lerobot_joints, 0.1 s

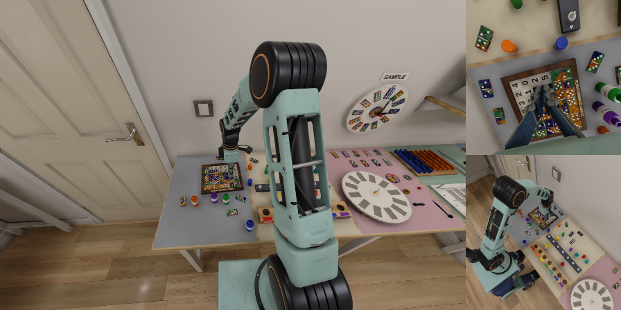R joints -8 35 8 107 -7 40 -74, 492 115 884, -1 0 -100, -100 -7 1, 3. Torso joints 361. Base. Head -3 45. Camera 1 131 1500, 71 -4 -71, -5 -100 0
{"j1.pos": -7.8, "j2.pos": 34.6, "j3.pos": 7.8, "j4.pos": 106.7, "j5.pos": -6.9, "j6.pos": 39.6, "j7.pos": -74.4, "grip.pos": 2, "t1.pos": 361.3, "forward.pos": 0.0, "left.pos": 0.0, "turn_left.pos": 0.0, "pan.pos": -3.0, "tilt.pos": 45.0}

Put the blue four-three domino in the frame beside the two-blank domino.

{"j1.pos": -7.9, "j2.pos": 34.7, "j3.pos": 7.8, "j4.pos": 106.7, "j5.pos": -6.9, "j6.pos": 39.6, "j7.pos": -74.4, "grip.pos": 5, "t1.pos": 361.2, "forward.pos": 0.0, "left.pos": 0.0, "turn_left.pos": 0.0, "pan.pos": -3.0, "tilt.pos": 45.0}
